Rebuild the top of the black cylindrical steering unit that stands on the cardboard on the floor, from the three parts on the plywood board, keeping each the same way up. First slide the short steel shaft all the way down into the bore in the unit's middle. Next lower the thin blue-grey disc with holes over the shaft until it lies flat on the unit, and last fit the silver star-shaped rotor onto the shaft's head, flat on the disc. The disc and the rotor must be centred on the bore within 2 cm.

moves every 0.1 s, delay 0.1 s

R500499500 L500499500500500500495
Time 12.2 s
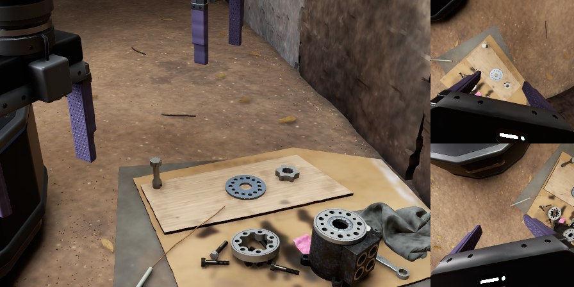C530 R458575365500600500552500585110e399447355 L505578475500600500552500585110e449447477

L504498495500499500500
L510498488500497500486
R499500500 L520497479500494500500
L528496470500491499483
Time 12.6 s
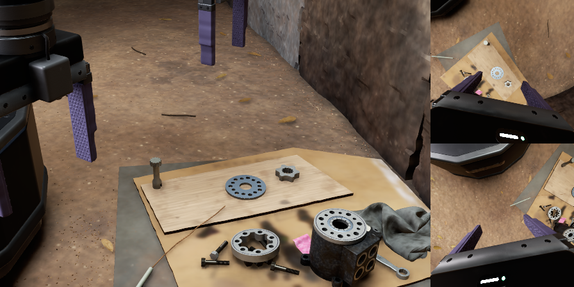C530 R458575365500600500552500585110e399447355 L509578472500600500549500587099e450448476

L533496465500489499500
L535496463500489500489
L536496462500489500500
L536495462500489499489
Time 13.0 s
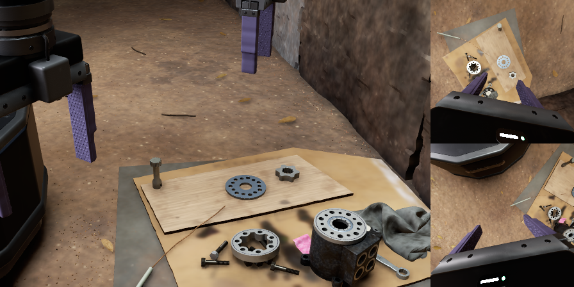C530 R458575365500600500552500585110e399447355 L524576456499600500535500594076e457454467

L535495462500490499500
L535496462500490499489
L535496463500489499500
L535496464500489499495
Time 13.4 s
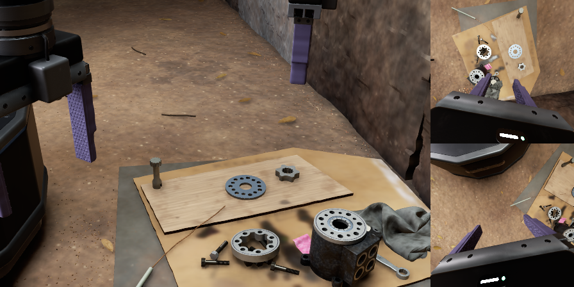C530 R458575365500600500552500585110e399447355 L539575440500600500519500598056e465465456

L530496470500491499500
L522497478500494499500
L513497486500496498500
L505498494
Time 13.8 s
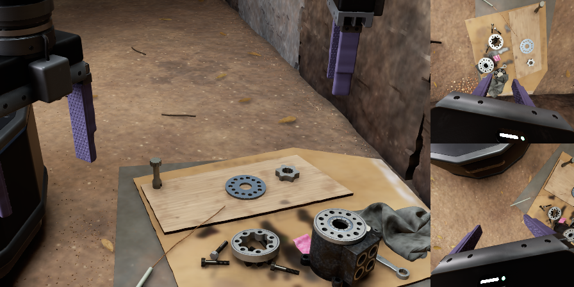C530 R458575365500600500552500585110e399447355 L551574428500600500507500600053e471483446

L502498499
hold
hold
hold
hold
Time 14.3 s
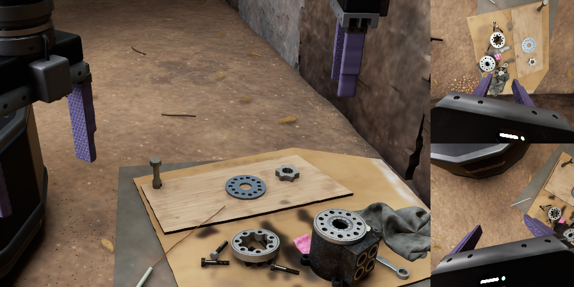C530 R458575365500600500552500585110e399447355 L552574427501600500506500600053e471485444

hold
L499497501
hold
hold
hold
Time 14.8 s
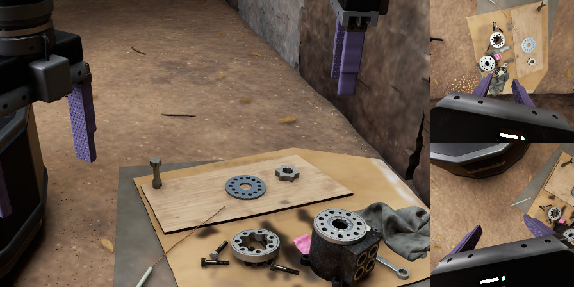C530 R458575365500600500552500585110e399447355 L552573427501600500506500600053e471484445

L492504503500502499500
L483510508500505498500
L474515513499508497500
L466520516499510496500
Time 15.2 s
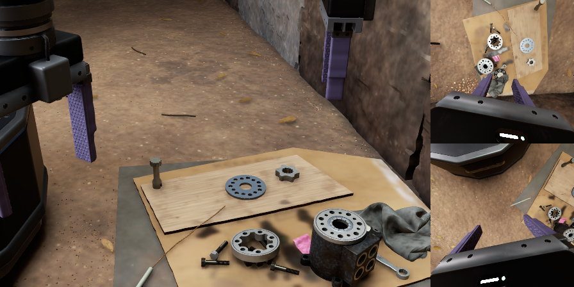C530 R458575365500600500552500585110e399447355 L545578431504600500513500599053e468473449

L461523518499511495500
L458524519499512495500
L458525519499512495500
L459525518498512496500
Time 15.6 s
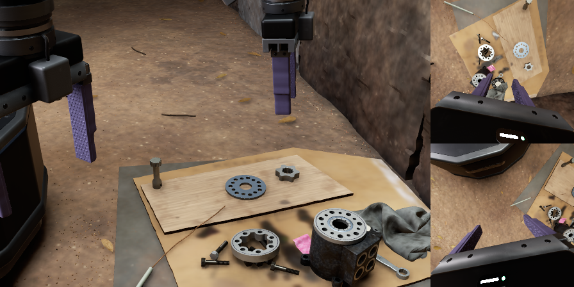C530 R458575365500600500552500585110e399447355 L530587438511599497528500596053e464463455

L459525518498512496500
L460524518498512496500
L459524518498512496500
L460524518497511496500
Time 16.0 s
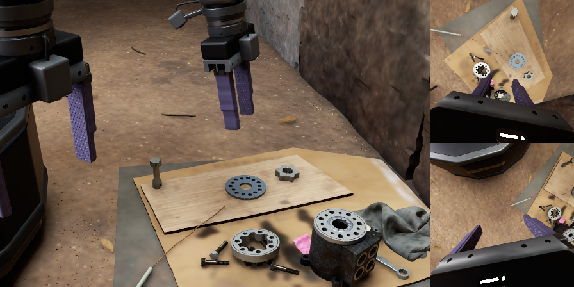C530 R458575365500600500552500585110e399447355 L512599446516598492545500589053e461458463

L460525518497511496500
L459525518497512496500
L459525518497512496500
L460524518497511496500
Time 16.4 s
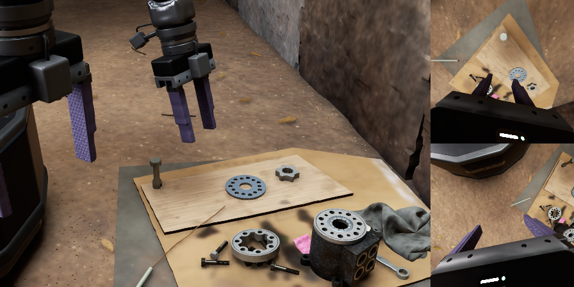C530 R458575365500600500552500585110e399447355 L492612455521596483562500578053e461463475

L460523518497511496500e503521522
L463522517497511497500e502523522
L470518512497508498500
L479512509498505498500
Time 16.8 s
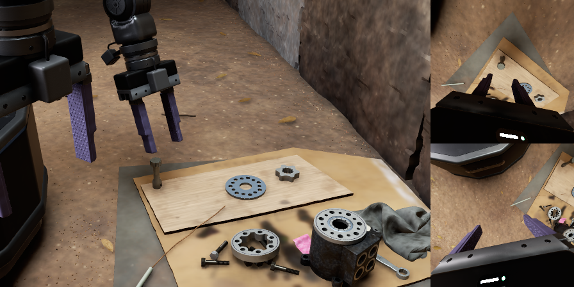C530 R458575365500600500552500585110e399447355 L478621461522595476573500569053e462470482

L489505505499503499500
L496501502
hold
hold
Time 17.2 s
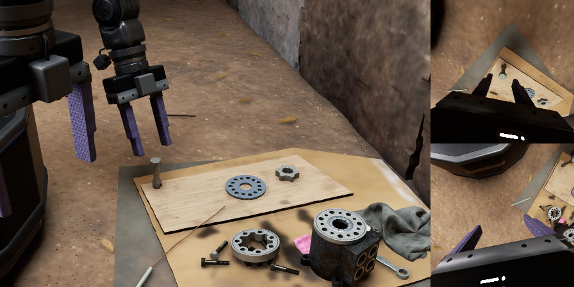C530 R458575365500600500552500585110e399447355 L474623463522594474575500566053e462474486

hold
hold
hold
L501500499
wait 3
L501504498500500500497
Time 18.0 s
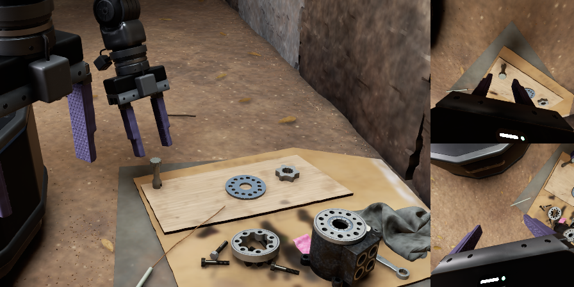C530 R458575365500600500552500585110e399447355 L474623463522594474575500566053e462475486

L503510496
L503514497
L501514499500500499487
L500510500
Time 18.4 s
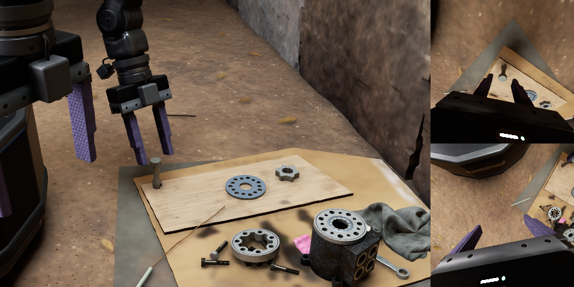C530 R458575365500600500552500585110e399447355 L475628461522594474575501566045e464479485

L500504500
L500501500
hold
L500499500
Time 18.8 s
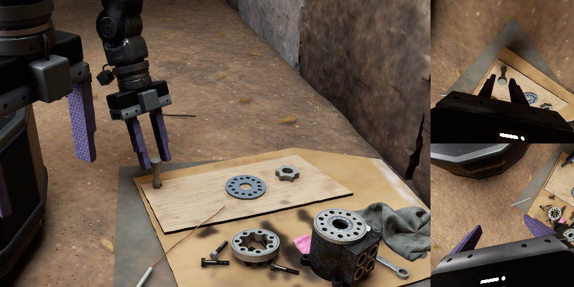C530 R458575365500600500552500585110e399447355 L475630461522594474575500566036e465482485

L500499500500500500476
hold
L500499500
hold
hold
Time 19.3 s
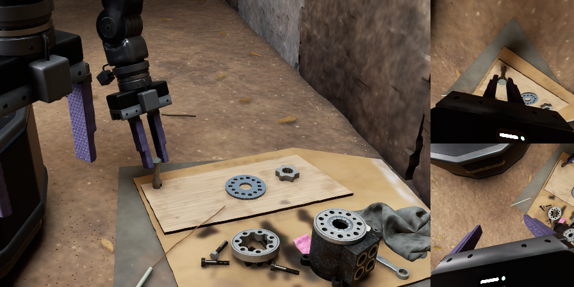C530 R458575365500600500552500585110e399447355 L475630461522594474575500566023e465482485

hold
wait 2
L505491496500499500500
L511484492500496500500
L522481485501492500500
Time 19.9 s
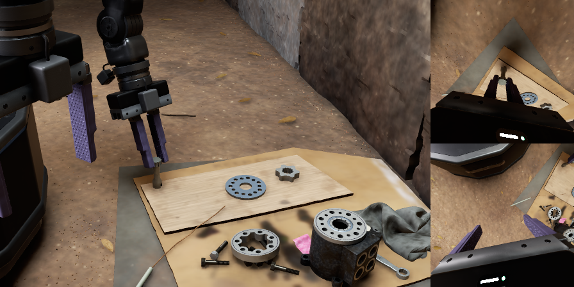C530 R458575365500600500552500585110e399447355 L476629461523594474575500566022e465481484

L532480478500488500500
L538481474500485500500
L540483473500484499500
L541485472500484499500
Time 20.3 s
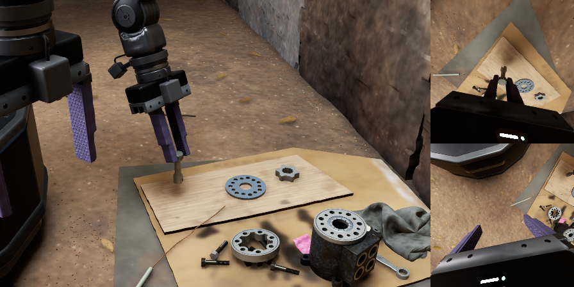C530 R458575365500600500552500585110e399447355 L489621452526594478563501578022e466473475

L541487472500485500500
L541488472501485500500
L540487472501484500500
L541487472500484499500
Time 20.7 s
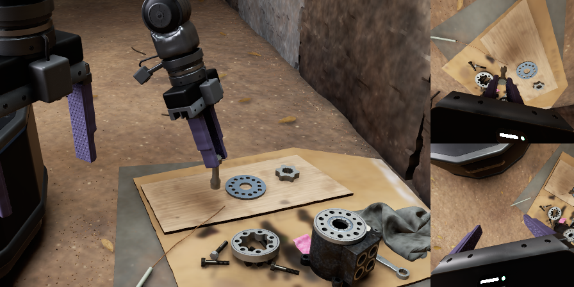C530 R458575365500600500552500585110e399447355 L507616440530594486542500591022e467470459

L541488472500484499500
L541488472500484499500
L541487472501484499500
L540488472501484500500
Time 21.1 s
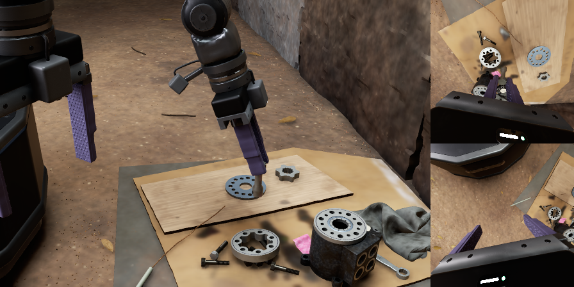C530 R458575365500600500552500585110e399447355 L525611428533594493519501598022e466471440

L541489472500484500500
L541491472500484499500
L539493473500485499500
L532498477500488499500
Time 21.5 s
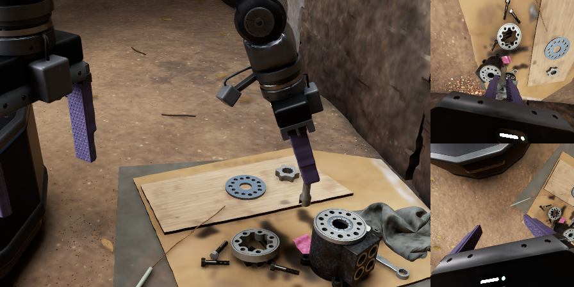C530 R458575365500600500552500585110e399447355 L543607415533594502494500600022e463481421

L523503484500492499500
L513504491500496498500
L505503497
L501501500
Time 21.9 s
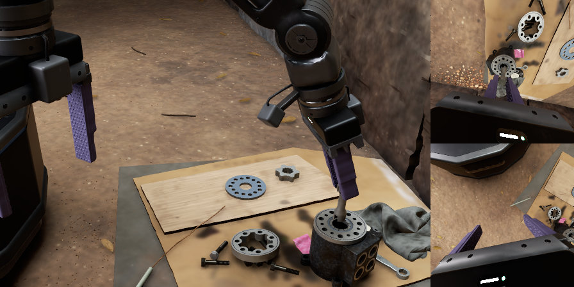C530 R458575365500600500552500585110e399447355 L553608408533594507480500598022e463495417

L500500501500500500500
hold
hold
hold
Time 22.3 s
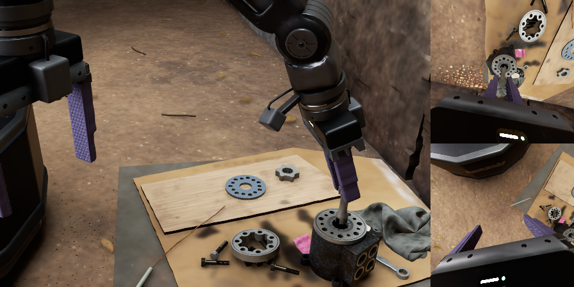C530 R458575365500600500552500585110e399447355 L554609408533594507480500598022e463496417

hold
L499498500500497500500
L499498500500495499500
L500499500500494499500
L500499501500494500500
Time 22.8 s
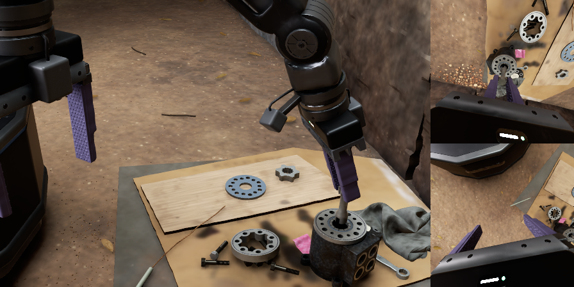C530 R458575365500600500552500585110e399447355 L554608408533594508476500597022e462496416

L499498501500495500500
L499498500500496499500
L500499500500497500500
L500500500500499500500
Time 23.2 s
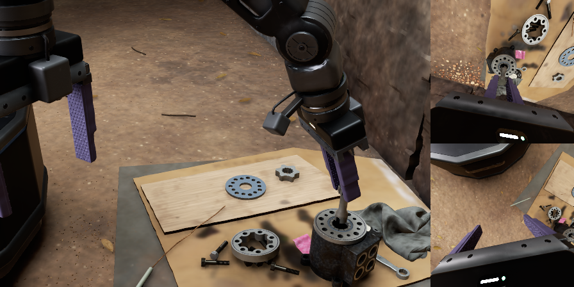C530 R458575365500600500552500585110e399447355 L554609408533594511468500595022e462498415

hold
hold
hold
L499501498
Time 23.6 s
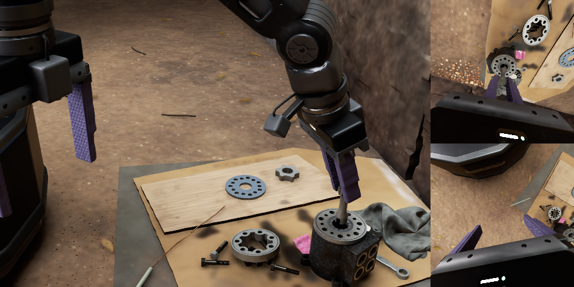C530 R458575365500600500552500585110e399447355 L554609408533594511468500595022e462499415

L498505496500501500500
L499511497
L500515499
L498521500
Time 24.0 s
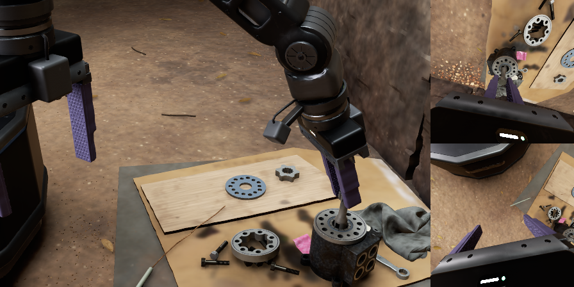C530 R458575365500600500552500585110e399447355 L554611407533594511469500595022e462501415

L496525500
L496523500
L496519501
L497517502
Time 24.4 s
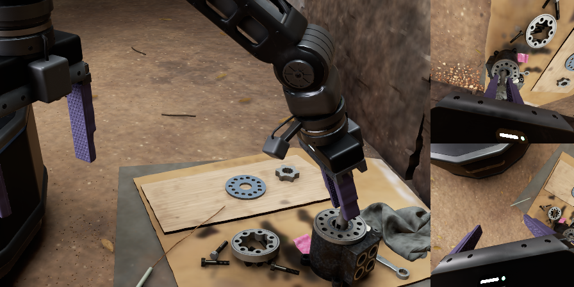C530 R458575365500600500552500585110e399447355 L554616407534594511469500595022e462507416

L496516501
L495517500
hold
L496507502500500501500
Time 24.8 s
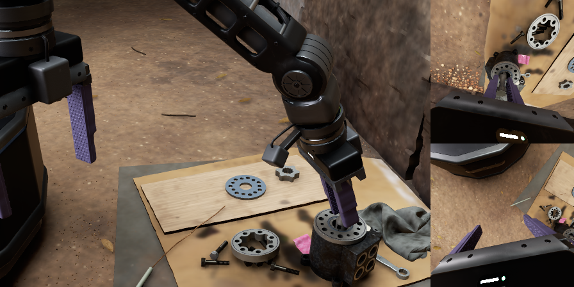C530 R458575365500600500552500585110e399447355 L554619406534593511469500595023e462510417

hold
hold
L498502501500500501500
L500499500500500500500
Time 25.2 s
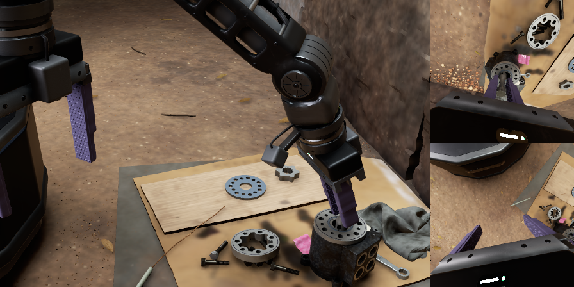C530 R458575365500600500552500585110e399447355 L554619406534593510469501595022e462510417

L501496496
L503495492501500499500
L504495489
L503498489
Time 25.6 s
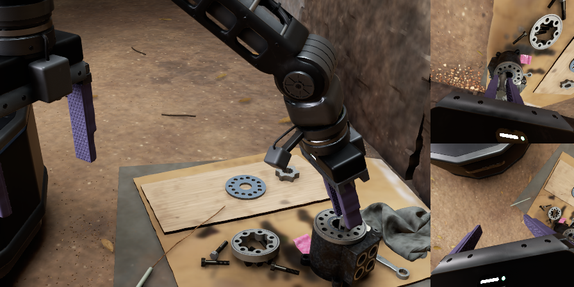C530 R458575365500600500552500585110e399447355 L555618404534593511469500595022e462511417

L502500492
L500503496
hold
L500500500
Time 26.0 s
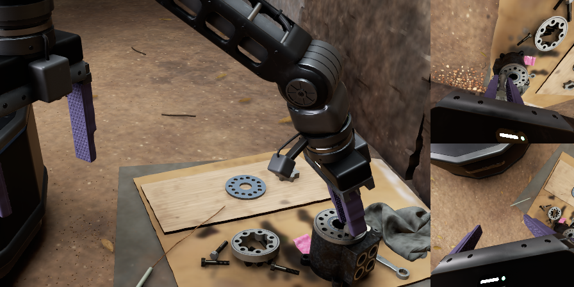C530 R458575365500600500552500585110e399447355 L556619401534593511469500595022e461516418

L500499500
hold
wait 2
L499499501
hold
